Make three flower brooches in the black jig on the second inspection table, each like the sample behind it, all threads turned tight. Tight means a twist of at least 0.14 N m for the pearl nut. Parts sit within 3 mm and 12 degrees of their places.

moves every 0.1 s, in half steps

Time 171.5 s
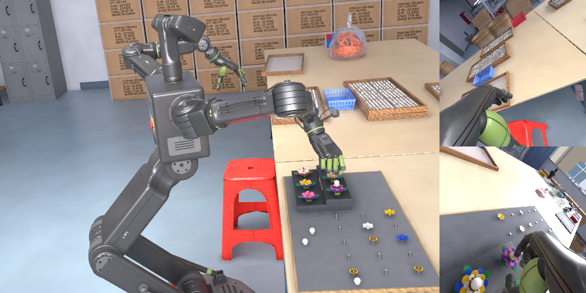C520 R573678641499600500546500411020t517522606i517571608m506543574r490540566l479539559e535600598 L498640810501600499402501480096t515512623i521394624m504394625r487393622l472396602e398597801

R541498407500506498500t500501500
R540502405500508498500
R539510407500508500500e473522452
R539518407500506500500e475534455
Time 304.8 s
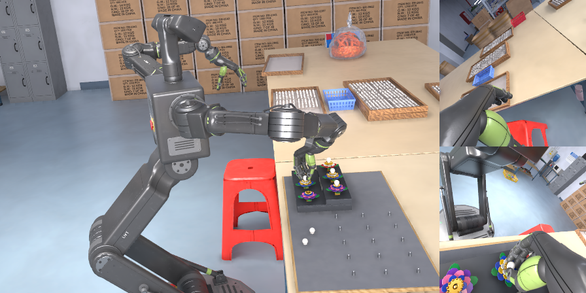C520 R553685659500600499438501578006t513538623i521560625m503559625r487555622l472558609e529613585 L498640810501600499402501480096t515512623i521394624m504394625r487393622l472396602e399597801

R498498498502534500500
R500500498502476500500t506515494i500490497m501495498
R502500500500468500500t502505499i500496499m500498500
Rt499498500i500501500m500501500r500501500l500501500
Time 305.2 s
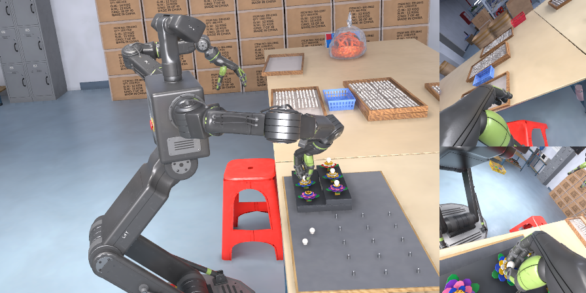C520 R552685659500600500441500581006t514539623i521561625m504559625r487555622l472557609e529613584 L498640810501600499402501480096t515512623i521394624m504394625r487393622l472396602e398597801

Rt498496500i499503499m500504500r500504500l500504500
Rt499495500i499505500m500506500r500506500l500506500
Rt500491500i500507500m500507500r500510500l499510500
Rt502493500i500504500r500508500l500508500
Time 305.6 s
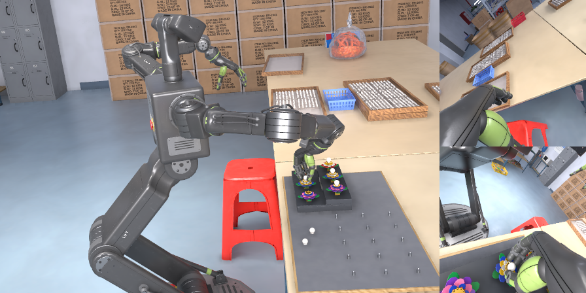C520 R552685659500600500440500580018t513532624i520566625m503565625r487562622l472564609e529613584 L498640810501600499402501480096t515512623i521394624m504394625r487393622l472396602e399597801

Ri501500500m501502500l501505500
R500498500500494500500t502498500
R500498500500462500500t501499501
R502500500500426500500
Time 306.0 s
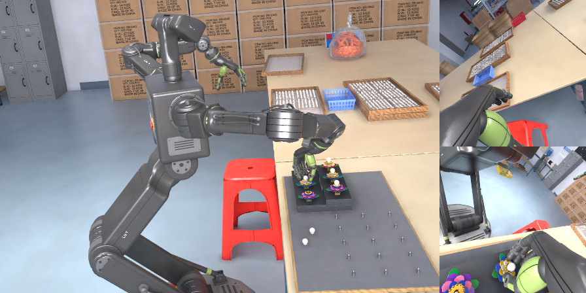C520 R552685659500600500431500572024t515528624i521566625m504567625r487567622l473569609e531613587 L498639810501600499402501480096t515512623i521394624m504394625r487393622l472396602e399597801

R502500502500412500500
R503498504500410500500
R500498502500410500500
R500498500500410500500
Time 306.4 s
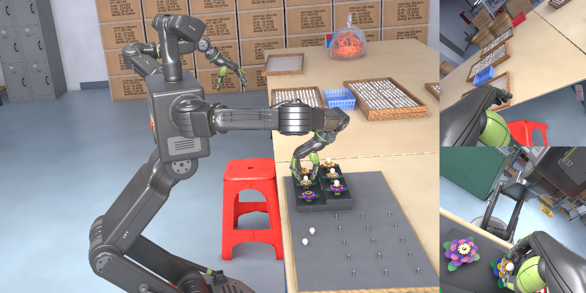C520 R553685659500600500401500513024t515527624i521566625m504567625r487567622l473569609e539615601 L498640810501600499402501480096t515512623i521394624m504394625r487393622l472396602e399597801

R500498500498408500500e522490565
R500498502498416500500
R500498500500448500500
R498500498
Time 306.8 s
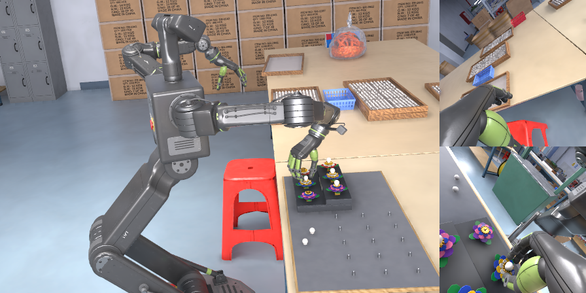C520 R553685660500600500410500457024t515527624i521566625m504567625r487567622l473569609e542613612 L498640810501600499402501480096t515512623i521394624m504394625r487393622l472396602e399597801

hold
hold
hold
Rt500505500i500495500m500495500r500495500l500494500
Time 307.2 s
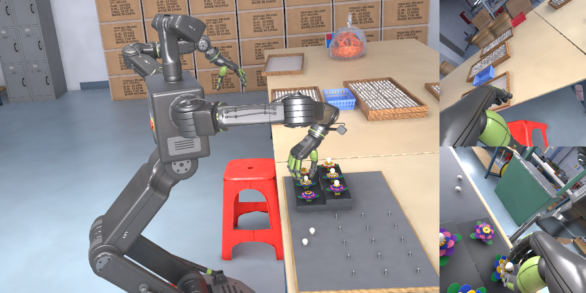C520 R553685660500600500410500457024t515527624i521566625m504567625r487567622l473569609e542613612 L498640810501600499402501480096t515512623i521394624m504394625r487393622l472396602e399597801

R500500498i500490500m500489500l500490500
Rt500505500i500495500r500495500l500495500
Rt500505500i500495500m500495500r500495500l500495500
Rt500502500i500499500m500498500r500495500
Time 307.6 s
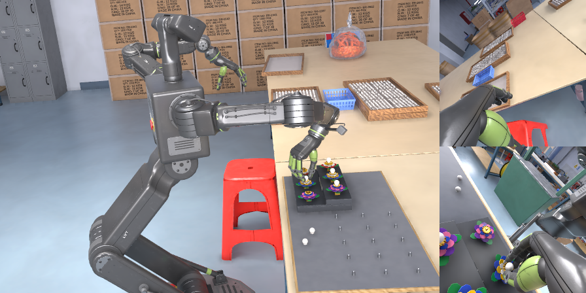C520 R553685660500600500410500457010t515533625i522560626m504557625r487560622l472560609e542613612 L498640810501600499402501480096t515512623i521394624m504394625r487393622l472396602e399597801

Rt501508497i499494498m500499499r500492500l500494500
Rt502517493i499489496m500497498
Rt503522491i499487495m500495498
Rt503521492i499486495m500495498
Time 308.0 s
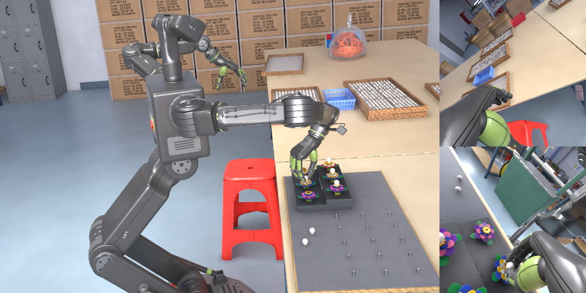C520 R553685660500600500410500457007t515536623i522559626m504556625r487553622l472555609e542613612 L498640810501600499402501480096t515512623i521394624m504394625r487393622l472396602e399597801

Rt503520492i499485494
R500498498500506500500t503521492i498484494m500494497r500499500l500499500
R499498496500544498500t503520492
R499498496500586498500i498485494
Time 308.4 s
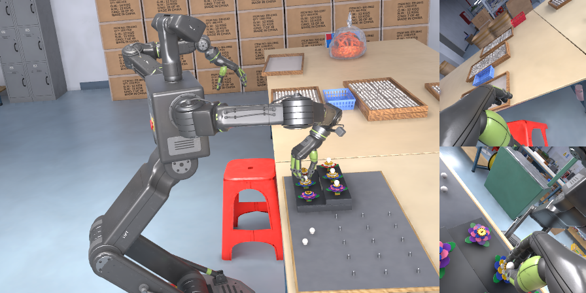C520 R553685660501600500402501479006t513537623i520559626m503556624r487552622l472554609e542614610 L498640810501600499402501480096t515512623i521394624m504394625r487393622l472396602e399597801

R499500494500604500500t505518493e475502431
R499500494502606500500t506517494i500485494m501495498
R497498494502608500500t507516495i500486495
R497498494500608500500t508516495i499487496m501496499
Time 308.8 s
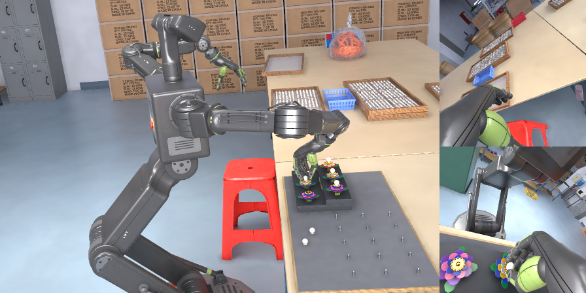C520 R553685659500600499417500556006t511536623i522557625m504556624r487552622l472554609e535614594 L498640810501600499402501480096t515512623i521394624m504394625r487393622l472396602e398597801

R497500494500608500500i498489496
R495500497502596498500t509515495i498492497e447486429
R497500496502536498500t509513496i499493497m500496499
R501500496502474500500t508509497i499496498m500496499
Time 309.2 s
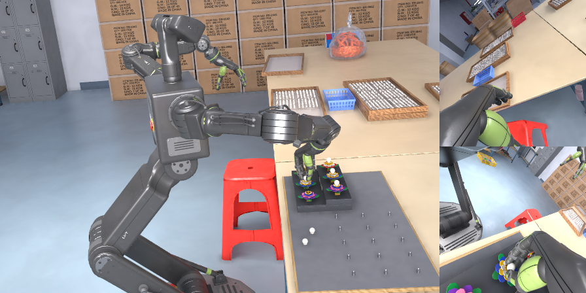C520 R552685659500600500449500586006t511536623i521556625m504558625r487552622l472554609e526613581 L498639810501600499402501480096t515512623i521394624m504394625r487393622l472396602e399597801

R502500498500468502500t503503499i500498499m500498499
Rt499499500i500501500m500501500r500501500l500501500
Rt499497500i500503500m500503500r500504500l500504500
Rt499495500i500505500m500505500r500506500l500506500
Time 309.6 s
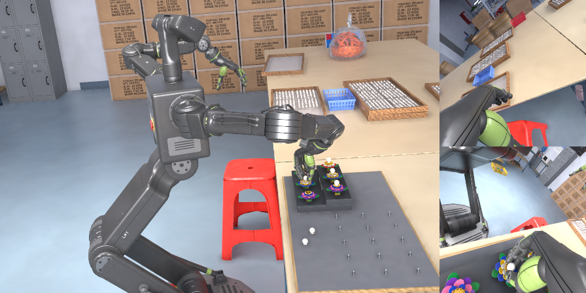C520 R552685659500600500441500581011t511534623i522559625m504560625r487554622l472557609e529613584 L498640810501600499402501480096t515512623i521394624m504394625r487393622l472396602e399597801

Rt502492500i500509500m501509500r500514500l500512500
R500500500t503494501i499510500m501509500
Ri499505500m500504500l500508500
R500498500500492500500m500499500
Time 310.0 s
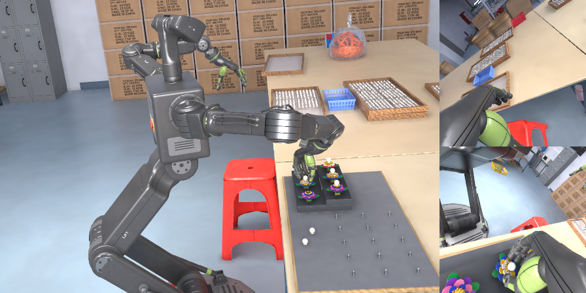C520 R552685659500600500440500580026t514527624i521568625m504568625r487567622l472568609e529613584 L498640810501600499402501480096t515512623i521394624m504394625r487393622l472396602e399597801

R500498500500460498500t501500500i500499500
R502500500500428500500
R502500502500414500500
R502498502500410500500t501500500
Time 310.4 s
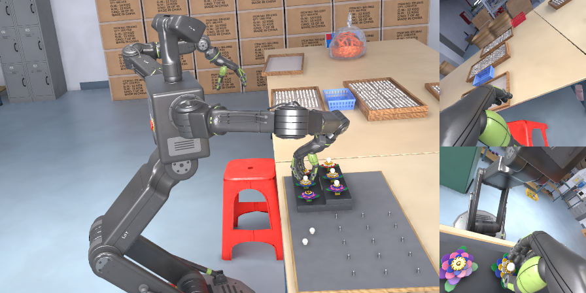C520 R553685659501600500408500538024t514527624i521567625m504566625r487567622l472569609e535614594 L498640810501600499402501480096t515512623i521394624m504394625r487393622l472396602e398597801

R500498502498410500500
R500498502498408500500e529494572
R500498500500410500500
R500498500500416500500
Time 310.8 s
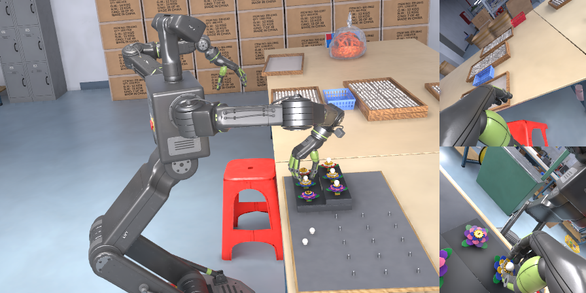C520 R553685660500600501404500471025t515527624i521567625m504566625r487567622l472569609e541614608 L498640810501600499402501480096t515512623i521394624m504394625r487393622l472396602e399597801

R498500500498448500500
R500500498498482500500
hold
hold
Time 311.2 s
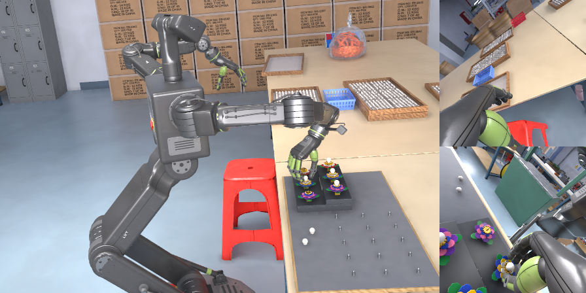C520 R553685660500600500410500456025t515527624i521567625m504566625r487567622l472569609e542614612 L498640810501600499402501480096t515512623i521394624m504394625r487393622l472396602e399597801

R498492498
R498486500
R500480500
R499478494502498500500t500501500i500501500m500501500r500499500l500499500
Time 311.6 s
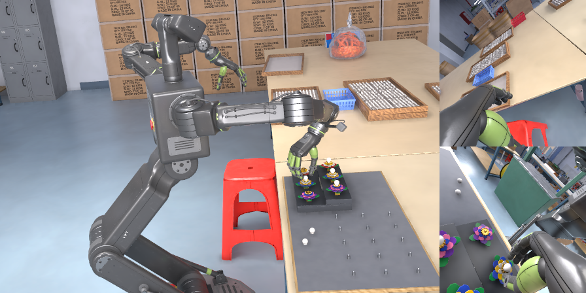C520 R553682660500600500410500456025t515527624i521567625m504566625r487567622l472569609e542612612 L498640810501600499402501480096t515512623i521394624m504394625r487393622l472396602e399597801

R496474474502490500500t500505499i500498500m500499500
R493474453500482500500t500501500
R490484433500472500500t500505499e483480456
R490496421500466500500t500498500i500501500m500501500
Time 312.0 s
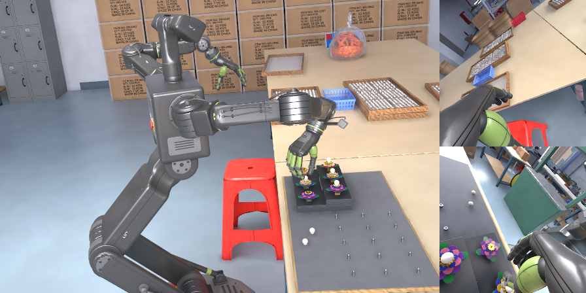C520 R551678648501600500419501442020t515531624i521565625m504565625r487566622l472568609e539609604 L498640810501600499402501480096t515512623i521394624m504394625r487393622l472396602e399597801

R488504417500464500500i500500501m500500501
R488508417500464500500
R490510417498464500500t500499501i500499500m500499500
R490510419498464500500
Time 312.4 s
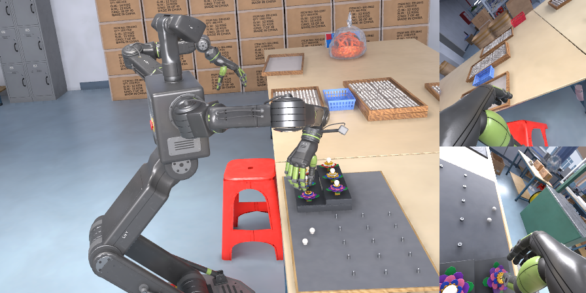C520 R549680630501600500438500422022t515528624i521565626m504565625r487566622l472568609e533608591 L498640810501600499402501480096t515512623i521394624m504394625r487393622l472396602e399597801

R490512417500464502500
R490516417500464502500
R488520417498464500500e453504444
R488520417498464498500e447502443
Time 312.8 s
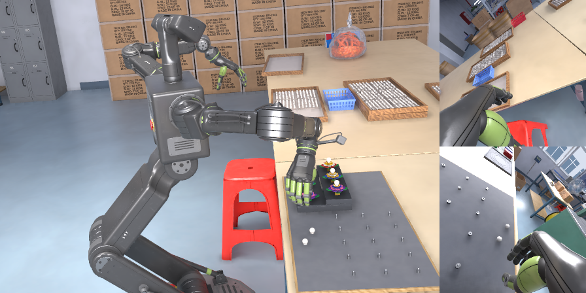C520 R547684612500600500462500408022t515528625i521565625m504565625r487566622l472568609e523609578 L498640810501600499402501480096t515512623i521394624m504394625r487393622l472396602e399597801

R490520419500464500500e439512440
R490522421500466500500e435516443
R490522433500470500500e441516454
R492516447498476500500e450516465
